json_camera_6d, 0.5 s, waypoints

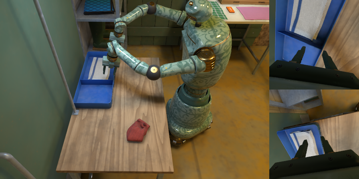R -153 -322 1508, -24 67 70, 97 17 17, 45. L -174 -116 1324, -23 68 69, 97 9 24, 58. Base. Camera 1796, 1 -69 -72
{"right": {"position": [-0.153, -0.322, 1.508], "rotation": [0.007, -0.722, 0.692, 0.970, 0.172, 0.169], "gripper": 0.045}, "left": {"position": [-0.174, -0.116, 1.324], "rotation": [-0.097, -0.727, 0.680, 0.967, 0.092, 0.236], "gripper": 0.058}, "base": [0.000, 0.000, 0.000]}

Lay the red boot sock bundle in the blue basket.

{"right": {"position": [-0.082, -0.370, 1.478], "rotation": [0.008, -0.721, 0.693, 0.971, 0.172, 0.168], "gripper": 0.049}, "left": {"position": [-0.107, -0.044, 1.224], "rotation": [-0.394, -0.684, 0.614, 0.905, -0.174, 0.388], "gripper": 0.068}, "base": [0.000, 0.000, 0.000]}
